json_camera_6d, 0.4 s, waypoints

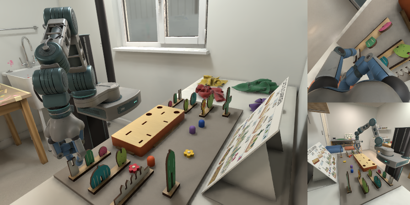R -262 181 624, 7 92 39, 82 18 -55, 28, tips 0 -22 160, -23 0 96, 0 25 159, 16 0 126. Base. Camera 477, -6 -92 -39
{"arm": {"position": [-0.262, 0.181, 0.624], "rotation": [0.574, -0.359, 0.736, 0.816, 0.178, -0.549], "gripper": 0.028, "thumb": [0.000, -0.022, 0.160], "index": [-0.023, 0.000, 0.096], "middle": [0.000, 0.025, 0.159], "ring": [0.016, 0.000, 0.126]}, "base": [0.000, 0.000, 0.000]}

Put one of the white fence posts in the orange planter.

{"arm": {"position": [-0.262, 0.181, 0.624], "rotation": [0.574, -0.359, 0.736, 0.817, 0.178, -0.549], "gripper": 0.007, "thumb": [0.000, -0.010, 0.158], "index": [-0.023, 0.000, 0.099], "middle": [0.000, 0.016, 0.159], "ring": [0.020, 0.000, 0.121]}, "base": [0.000, 0.000, -0.001]}
